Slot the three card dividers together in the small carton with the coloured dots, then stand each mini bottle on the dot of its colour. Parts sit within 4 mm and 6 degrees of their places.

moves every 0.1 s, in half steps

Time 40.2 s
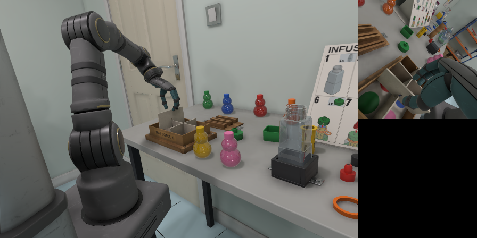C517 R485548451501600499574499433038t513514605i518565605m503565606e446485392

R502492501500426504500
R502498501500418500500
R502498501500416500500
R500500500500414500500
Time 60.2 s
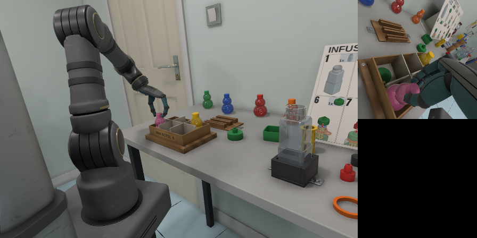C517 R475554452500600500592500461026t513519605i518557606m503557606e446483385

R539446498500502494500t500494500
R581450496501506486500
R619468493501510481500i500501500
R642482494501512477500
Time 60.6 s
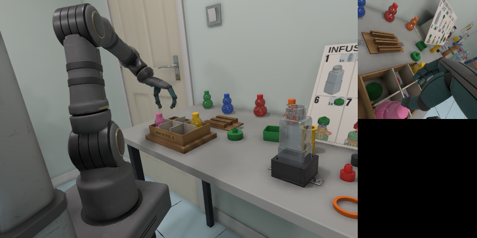C517 R484547452505600501591495458040t513513605i518566606m503565606e447482384

R651494493501510475500
R654498492501510475500
R654500492502510473500e514514542
R654502492502510473500
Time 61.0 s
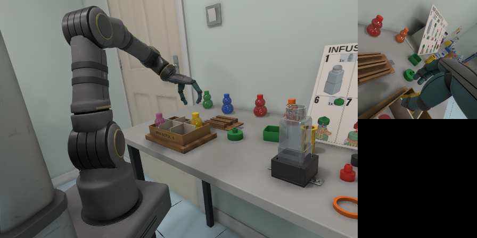C517 R508546451518598500587484453040t513512605i518566606m503565606e450484389

R653502494502510473500
R654502492502510473500
R656502493502510473500
R656502493502510473500
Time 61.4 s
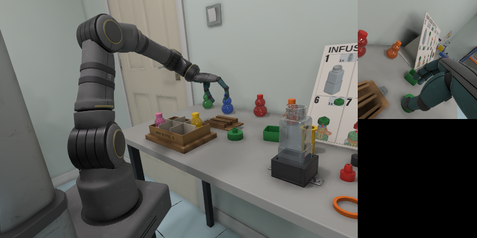C517 R533546449532595500581473448040t513512605i518566606m503565606e454488398

R655502494502510473500
R655502494501512475500
R656502493503512475500
R656504493504510474500
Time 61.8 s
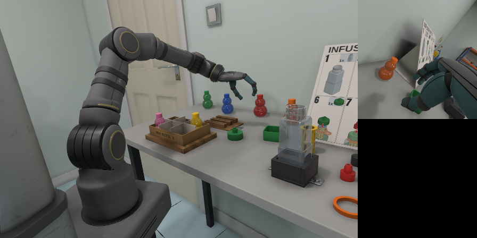C517 R554546449543590498574464443040t513512605i518566606m503565606e462496409

R655504494502510473500
R655504494502510473500
R641510496501508475500
R618518495502506479500
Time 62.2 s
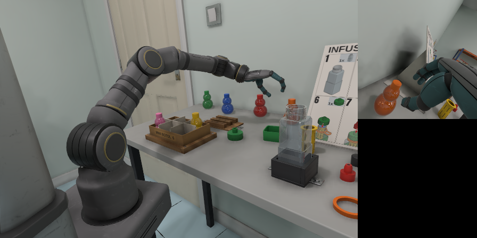C517 R579546448555584496565455438040t513512605i518566606m503565606e476511416

R583518496502504484500
R548514498
hold
hold
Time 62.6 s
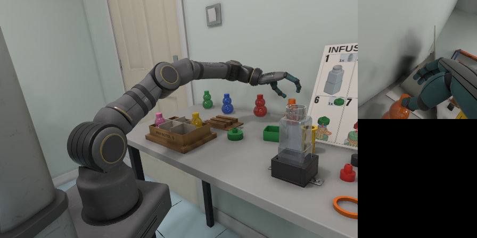C517 R593549447561579495559450436040t513512605i518566606m503565606e485521416

hold
hold
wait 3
R498498499
hold
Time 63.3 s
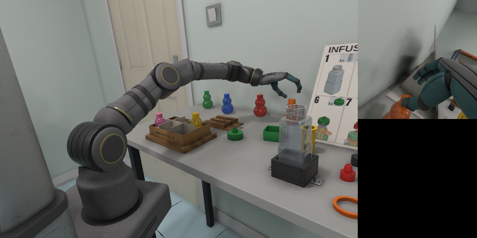C517 R593549447562579495559450436040t513512605i518566606m503565606e485521416

hold
hold
R500516500t499504500i500497500m500496500
R500534500t499506500i500494500m500494500
R501546503m500494500
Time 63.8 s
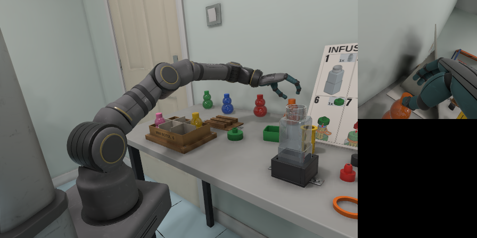C517 R593551447562579495559450437035t513515605i518563606m503562606e484521417

R502544501t500505500i500494500m500494500
R500532500t500505500i500494500m500494500
Rt500505500i500494500m500494500
Rt500501500i500498500
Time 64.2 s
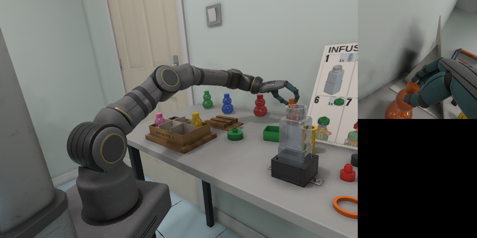C517 R593556447562579495559450437025t513520605i518558606m503556606e484523418

Rt500507498i500494498m501497498
hold
Ri499494498
hold
R502498501
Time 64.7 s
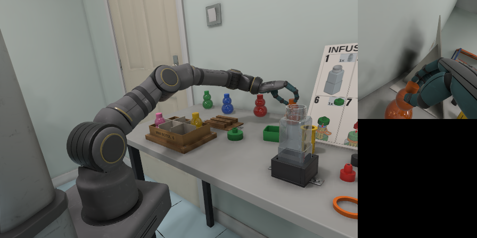C517 R593556447562579495559450436023t513520604i518558605m504556605e484523418

R502472501
R500440500
R492400499t500506499
R478374496t500504499i500497500m500498500
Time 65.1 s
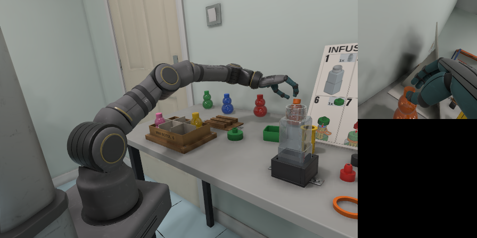C517 R592549447561579495559450437014t513526603i517552604m504553604e484521417

R448372490t500504499i500497500m500498500
R414390483t500500501i501500501m500497501
R382424477i500499501m500497501e395382467
R362458474t500499502i500498501m500496501e387386453
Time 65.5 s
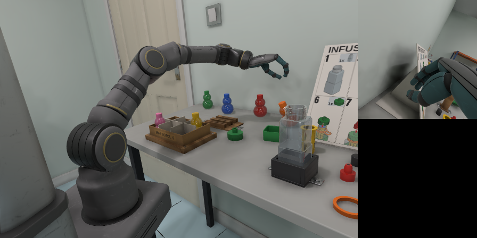C517 R582531445562578496559450437010t513528604i518551605m504550605e474506414

R369484472t500502501i500496500m500495500
R409496481t500504500i500495500m499495500
Rt500505500i500495500m499494500
Rt500505500i500495500
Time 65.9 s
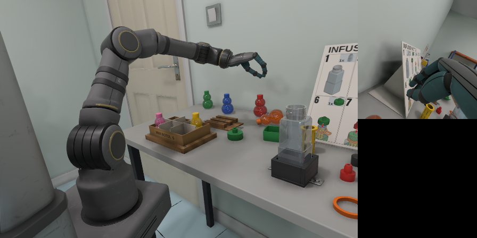C517 R565529442562578496559450437002t513531604i518546605m503545606e461495407

Rt500504500i500496500
Rt500505500
Rt500505498i500496498m501498498
Rt501511496i499491497m501496498
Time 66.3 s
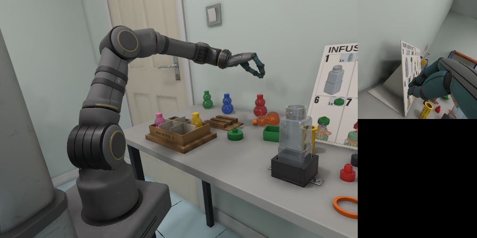C517 R565529442562579495559450436000t513534605i518543606m503542605e461494407

R499502508497496501500t501506497i500496498m500501499
R495504519493492502500t500489501i500512502m500512502
R491510529486484503500t500472501i502527501m500528502
R490514531479474505500t500470500i502533500m500528500
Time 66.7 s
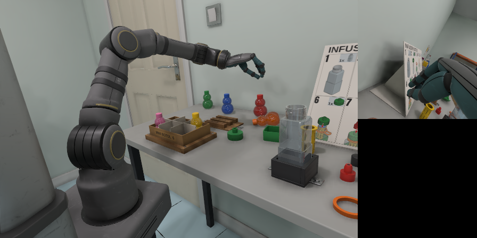C517 R564529444561579495562449440014t513525605i518552608m503553606e461495407

R492518527472466506500i499522498m500519499
R493522523469462507500t500489499i499512498m500512499
R495524519469462507500
R493526517468462509500
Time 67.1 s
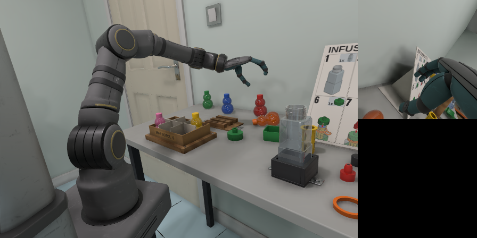C517 R563533448560580494573443462058t512504604i518575606m503575605e459493406

R494528515468460509500
R495528513467460508500
R497530512467460506500
R498530510469462507500
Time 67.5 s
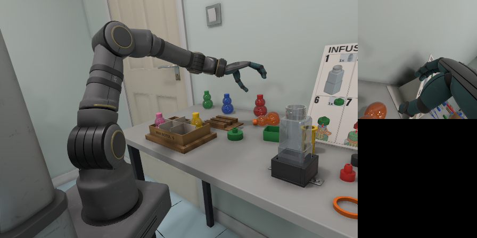C517 R562537450558581492581442489060t512503604i518575606m503576605e458491403

R499530508468462509500
R499530508468462509500
R497532507467460508500
R497532507467460506500
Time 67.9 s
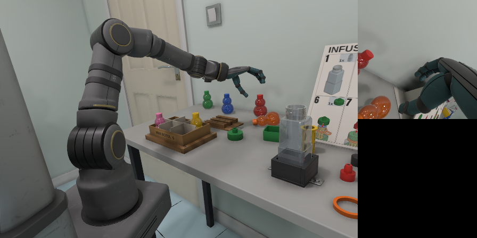C517 R561542451556582489583446516060t512503604i518575606m503576605e458490401

R498532506469460507500
R499532504468462509500
R500532504468462509500
R500532504467462508500
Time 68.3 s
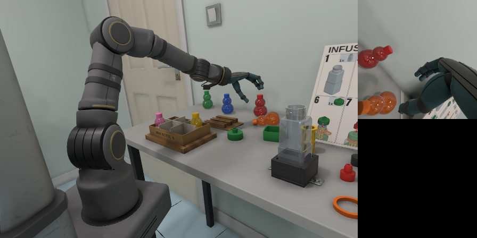C517 R561547452555582487579453539060t512503604i518575606m503576605e459489399

R500532504469460507500
R499532502469460507500
R499532502468460509500
R499532502467462508500
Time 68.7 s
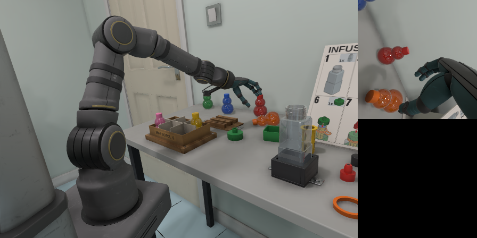C517 R561552453555582484568467565060t512503604i518575606m503576605e461489399

R501532503467462508500
R501532503467460506500
R501532503469460507500
R499530502469460507500
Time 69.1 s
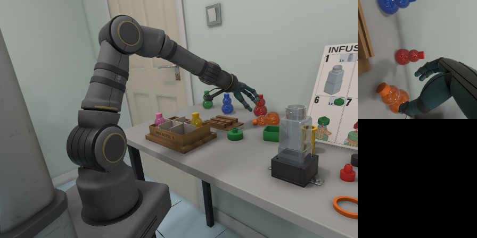C517 R561557453555581481556481581060t512503604i518575606m503576605e466490396

R500530500471464508500
R500532500474468507500
R500526500481476505500
hold
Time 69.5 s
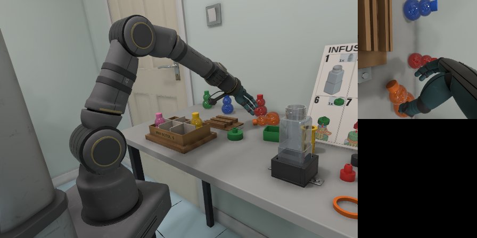C517 R561562453556580479540496592060t512503604i518575606m503576605e474491391

hold
hold
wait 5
R500502500
hold
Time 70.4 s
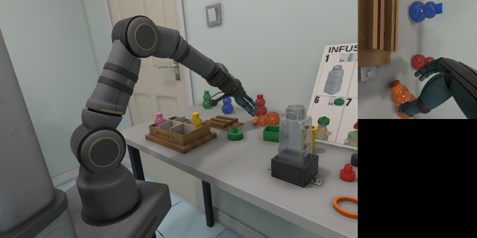C517 R561564453556580479536500593060t512503604i518575606m503576605e475491390

hold
hold
R503502499
R515518495
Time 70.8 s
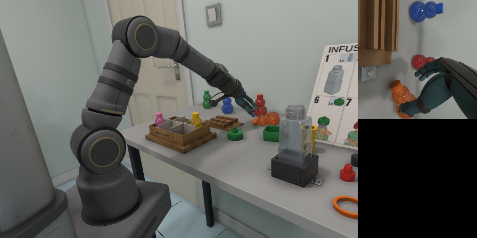C517 R561564453556580479536500593060t512503604i518575606m503576605e475491390

R528536489
R536548484500502500500
R536550484
R526536489
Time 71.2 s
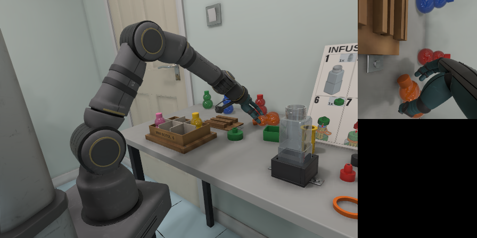C517 R566571451556580478536500593060t512503604i518575606m503576605e478494392

R516522493498502499500
R507508498
hold
hold
hold
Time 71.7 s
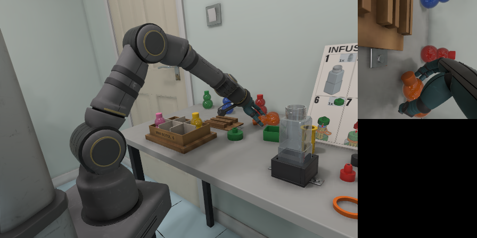C517 R567573450556580477537500593060t512503604i518575606m503576605e479495394

Rt500506500i500496500m500495500
hold
Rt500506500i500496500m500495500
Rt500505500i500496500m500495500
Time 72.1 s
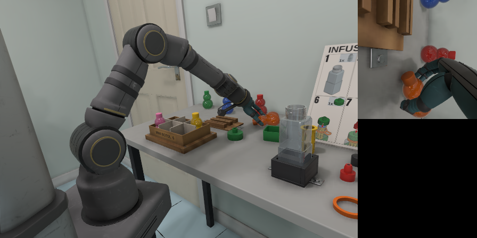C517 R567573450556580477537501593049t513509604i518571606m503571605e479495394

Rt500505500i500496500m500495500
Rt500504500i500495500m500495500
Rt500504500i500495500m500495500
Rt500504500i500495500m500495500
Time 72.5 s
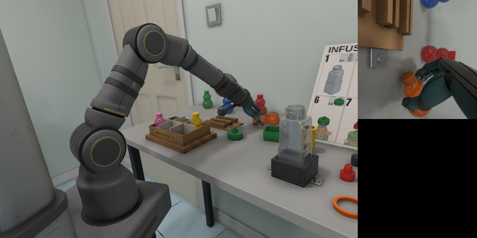C517 R567573450556580477537501593038t513514604i518565606m504564606e479495394

Rt500504500i500494500m500495500
Rt500499500i500494500m500499500
Rt500503499i500497499m500498499
Rt501512498i499494498m500496498
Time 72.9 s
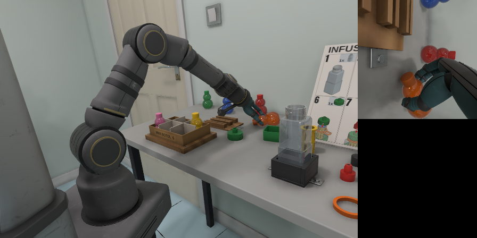C517 R567573450556580477537501593036t513513604i518561605m503562605e479495394

Rt501518497i499492498m500495498
hold
R500490500i500491498m500494499
R500472500
R500460500507504503500
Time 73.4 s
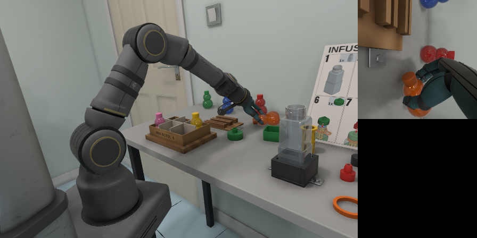C517 R567572450556580477537501593033t513516604i518561605m503562605e479495393

R503462499518510509500
R503470497528516515500
R503478497536520518500
R503480497539524520500
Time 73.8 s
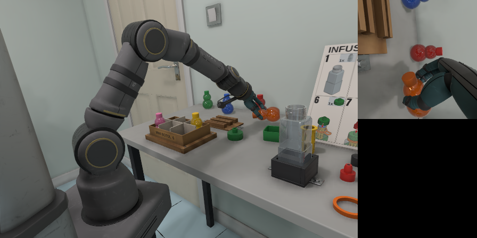C517 R567567450549586484544492590033t513516604i518561605m503562605e480493388

R503480497541524522500
R503480497541524522500
R504482495541524522500
R504482495541524521500
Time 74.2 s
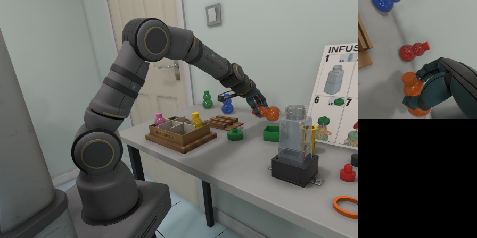C517 R567564450537593498557479580033t513516604i518561605m503562605e482493383

R502484494541524521500
R502484494541524522500
R502484494539524522500
R501484496539524522500
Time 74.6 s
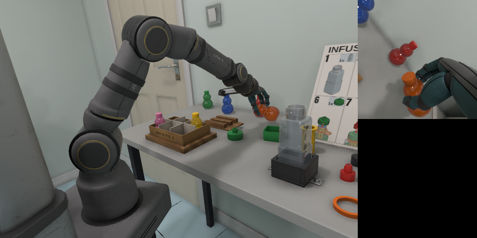C517 R567561450527595515570471565033t513516604i518561605m503562605e483492379

R501484496539524522500
R502484494541524522500
R502484494541524521500
R502486494541524521500
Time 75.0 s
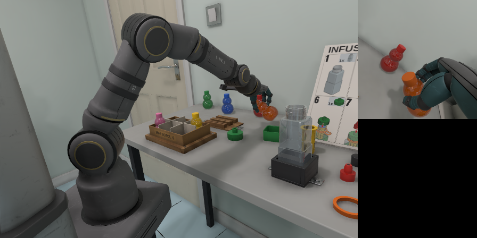C517 R567559450519593530580467551033t513516604i518561605m503562605e483492374

R500486496541524521500
R500486494541524522500
R500486494541524522500
R500486494539524522500
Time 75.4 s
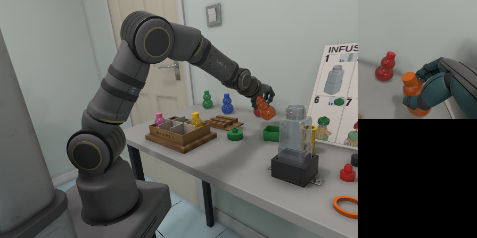C517 R567556449513585550590469530033t513516604i518561605m503562605e484493370

R498486493539524522500
R497490492539524522500
R494496489541524521500
R492502488541524521500
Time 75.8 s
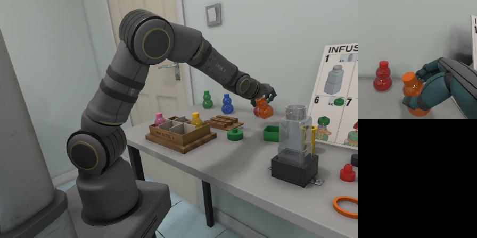C517 R566554448511574566596475511033t513516604i518561605m503562605e484493366

R491508490541524521500
R495512491541524522500
R496516494539524522500
R498518495539524522500e517514485
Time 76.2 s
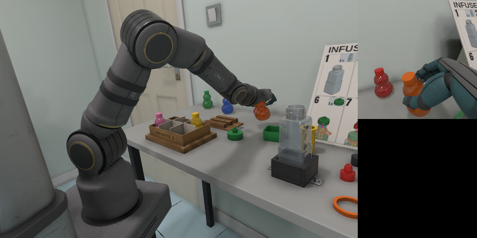C517 R565556447513559579599486494033t513516604i518561605m503562605e486494362

R497520497539524522500e518516488
R496518499534520518500
hold
hold
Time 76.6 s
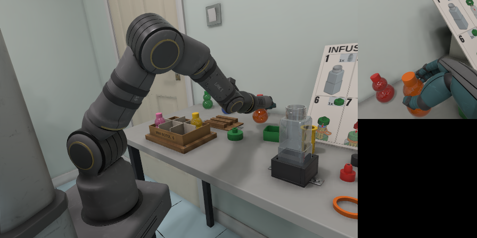C517 R565558447517545588598499481033t513516604i518561605m503562605e488497360

hold
hold
hold
R501508503498500506500
R501518503496500509500
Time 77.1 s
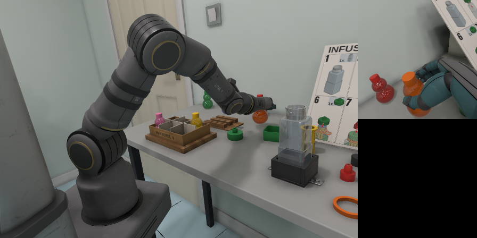C517 R565559447517545588598501480033t513516604i518561605m503562605e489497360

R502524505494500510500
R502526505493500512500
R500520504
hold
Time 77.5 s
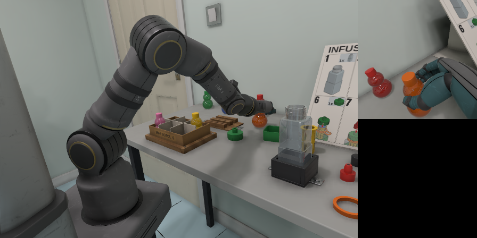C517 R565562448515548587598506480033t513516604i518561605m503562605e489497362

hold
hold
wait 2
Rt501508499i499496500m500497500
Rt499500500i499500500m500500501
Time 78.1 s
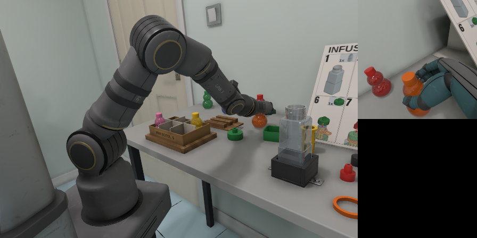C517 R565563447514548586598506480033t513516604i518561605m503562605e489497363

Rt500499500i500501500m500501500
Rt500498500i500501500m500501500
Rt500499500i500502500m500502499
R502500501t500498500i500503500m500503500
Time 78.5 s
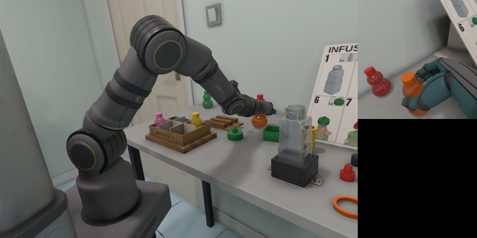C517 R565563447514549586598506480038t513513605i518563605m503563606e489497363

Rt500492500i500508500m500509500
Rt500489500i500512500m500512500
hold
hold
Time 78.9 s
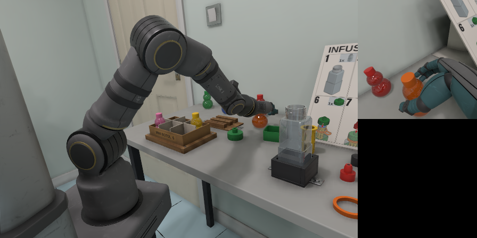C517 R565563447514549586598506480058t513504605i518574605m503575605e489497363

hold
hold
R498494488
R495482468
R491456451
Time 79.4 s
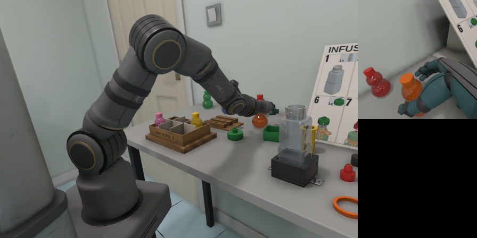C517 R565562446515549586598506480061t513502605i518576605m503576605e488497361

R489426446
R492410456
R494412472
R498432488
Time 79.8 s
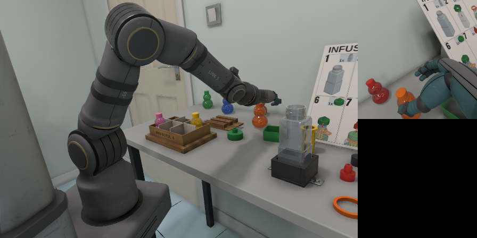C517 R564552439515548586598506480062t513502605i518576605m503576605e479491356

R499458497
hold
hold
hold
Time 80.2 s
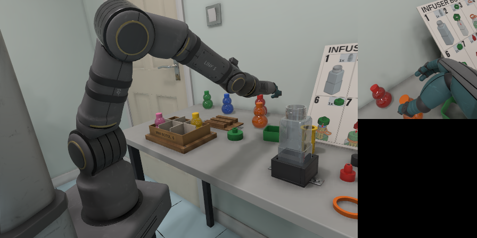C517 R564545438514549586598506480062t513502605i518576605m503576605e476489356

hold
R503500510484496498500t500503500i500497500m500497500
R504500517469492496500t500508500i500491500m500492500
R505498526457488494500t500502500i500498500m500499500
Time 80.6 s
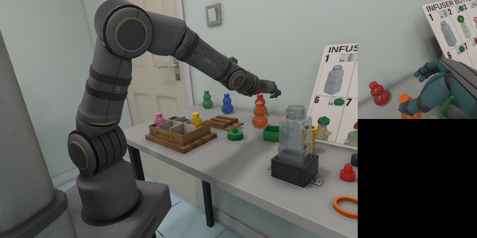C517 R564545439513556582598503482052t513506605i518571605m503572605e475488360

R504494527454488492500t500509500i499494500m500497500
R504492527452488492500t500503500i500496500m500496500
R504490527450488491500t500504500i500495500
R504492527450488491500t500499500i500499500m500498500
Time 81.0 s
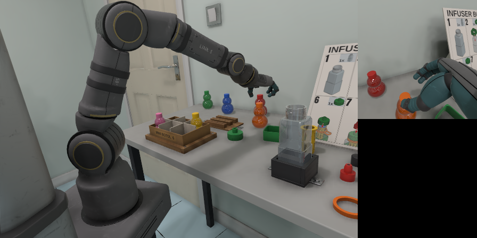C517 R564546443510575565599496490044t513510605i518567605m503568605e472486373

R504496527450488491500t500509499i500494499m500498499
R505502526450488491500t500501500i500499500m500498500
R505506526450488491500t500504500i500497500m500497500
R504510523450488491500t500499500i500502500m500499500
